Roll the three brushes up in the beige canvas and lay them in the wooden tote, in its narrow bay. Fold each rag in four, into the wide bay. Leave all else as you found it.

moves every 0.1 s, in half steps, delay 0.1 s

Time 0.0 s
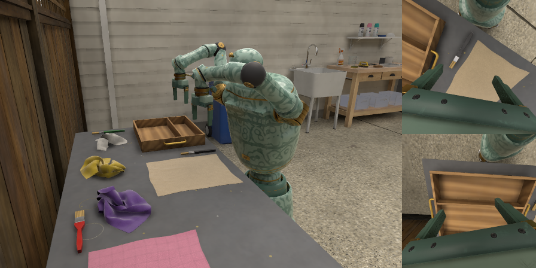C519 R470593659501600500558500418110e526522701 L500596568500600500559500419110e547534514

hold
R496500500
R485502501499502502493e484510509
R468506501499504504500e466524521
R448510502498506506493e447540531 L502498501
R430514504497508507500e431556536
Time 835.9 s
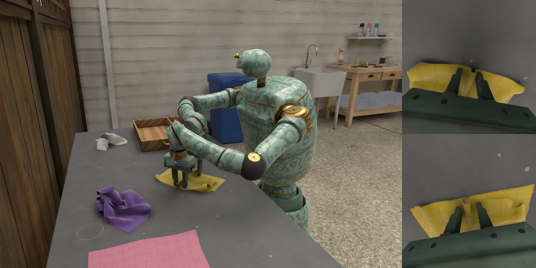C519 R493638518497600494589500454032e483582593 L480639494503600506411500545031e541601460

R501506498500500500496 L502506501500500500495
hold
R503506499501500498494 L501506498503500499495
R502506501
R500506500498500499495 L500508500500500500495
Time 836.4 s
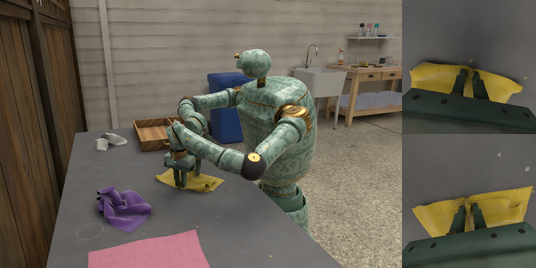C519 R493638518497600494589500454017e483583593 L480639494503600506411500545017e541601460

hold
R500506500500500500495 L502506501500500500496
hold
R500506500500500500497 L500508500501500498497
hold
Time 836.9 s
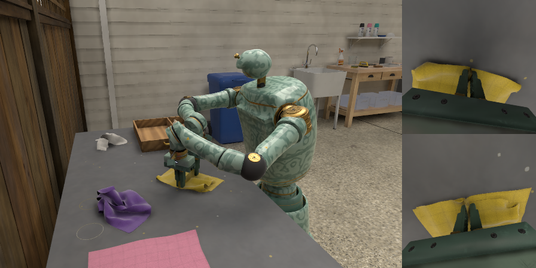C519 R493638518497600493589500455004e482583593 L480639494503600506411500545004e541601460

hold
L503506499
R500506500500500500497 L500506500500500500497
L500506500
hold
R499508502501500498504 L500506500500500500504
hold
R500506500500500500500
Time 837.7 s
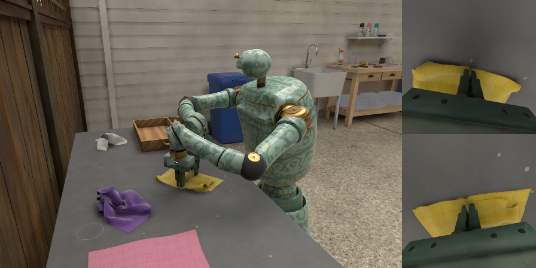C519 R493638518497600493589499454004e482583593 L480639494503600506411500545004e541601460

hold
hold
R499504502 L503502499
R499498502 L503498499
R500490500 L500490500503502499500
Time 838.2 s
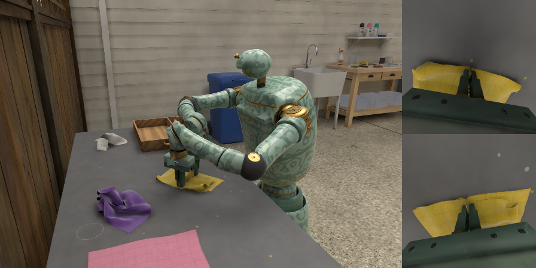C519 R493638518497600493589499455004e482583593 L480639494503600506411500545004e541601460

R500480500 L502478501
R500468500 L503468499
R501462503 L503462499
R501456503502500501500 L500456500
R502450501 L500450500
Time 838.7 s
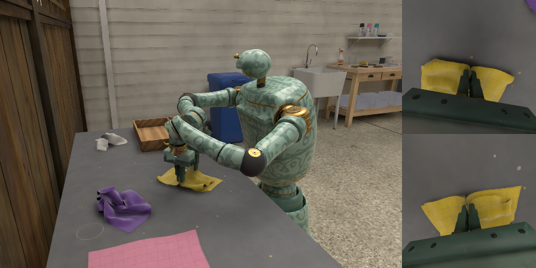C519 R492632518497600493589500455004e482579594 L480632494503600507411500546004e541597458

R502446501 L502446501
R502446501 L503444499
R499444502 L500442500
R500442500 L500442500
R499442502500498500500 L500444500500498500500
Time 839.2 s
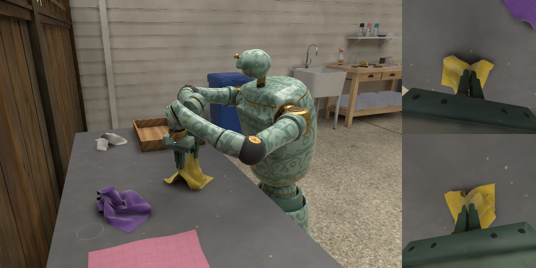C519 R492617518497600494589500455004e483569593 L480618493503600507411500546004e539586458

R496444505500496500500 L499444502500496500500
R487448512500490500500 L496446505500490500500
R478450517501484498500 L492448510500484500500
R470450523500478500500 L491450514500478500500
R465454525500474500500 L487454517500474500500
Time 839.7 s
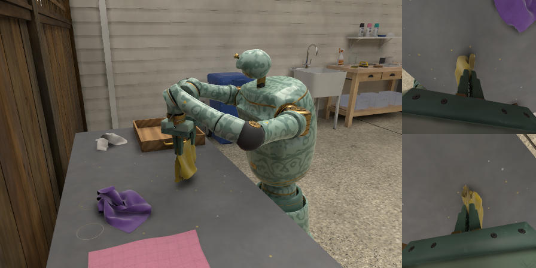C519 R489603521498600494593500463004e484561595 L479604495503600507407500538004e538574459

R459458529499472502500 L486458520499472502500
R456464532500472504500 L484464526499472502500e485474522
R452472535502472507500 L481470533500472506500
R452480537502472507500 L477478538501472509500
R450484541499472508500 L476484540501472509500
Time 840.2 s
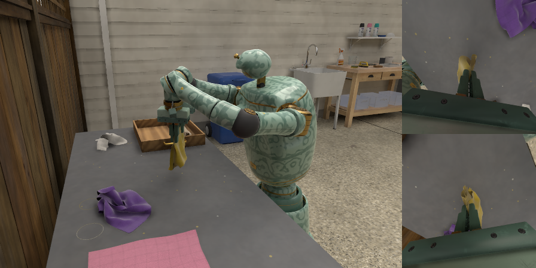C519 R476594530496600493599503490004e481559603 L473594502497600507401496511004e533565465

R450486543498472510500e484516537 L477486543501472509500
R450486543500472511500e486518531 L477484545500472511500
R448486542501472509500 L477484543500472511500
R448486540501472509500 L476486542499472508500
R450488541500472511500 L476486542499472508500
